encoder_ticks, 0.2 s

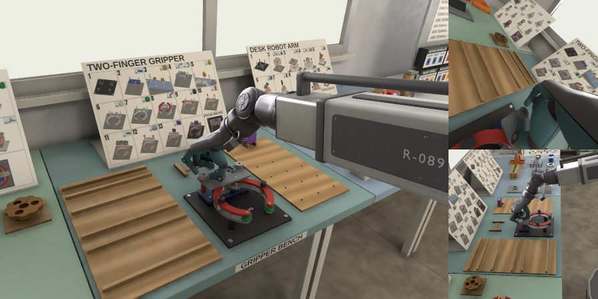R joints -2 78 84 25 -48 -44, 686 89 63, 0 0 -100, 83 55 0, 11, tips 15 27 104, 18 70 105, 6 34 82, -9 31 74, -18 31 67. Torso joints 637. Base. Camera 83 401 510, 75 -45 -48, -49 -87 5
2031,2934,84,2336,1502,1547,11,15,27,104,18,70,105,6,34,82,-9,31,74,-18,31,67,637,0,0,2048

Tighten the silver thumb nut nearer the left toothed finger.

2036,2934,87,2357,1488,1509,11,17,27,104,18,69,106,6,36,86,-9,32,76,-18,32,69,637,0,0,2048
